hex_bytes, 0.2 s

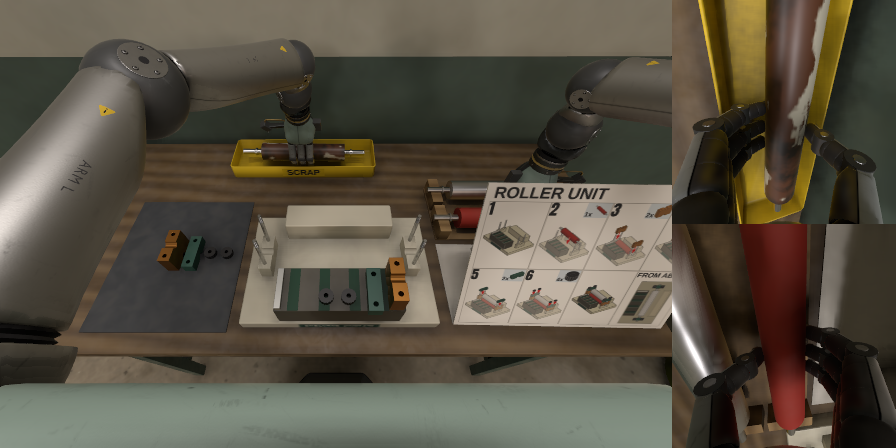R 417 536 398, -1 100 -9, 0 -9 -100, 43, tips 0 -30 144, 23 30 146, 0 30 147, -23 30 147. L -94 535 633, -2 95 30, 1 -30 95, 42, tips 0 32 144, 23 -28 147, 0 -28 147, -23 -28 146. Base. Head 0 55. Camera 557, 0 82 57, 100 0 0

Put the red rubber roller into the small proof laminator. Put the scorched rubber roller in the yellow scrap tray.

800800800800800800C6E8008008008008008008008008008008008008007DA86B800800800C9B800800800800800800800800800800800800800800800800800
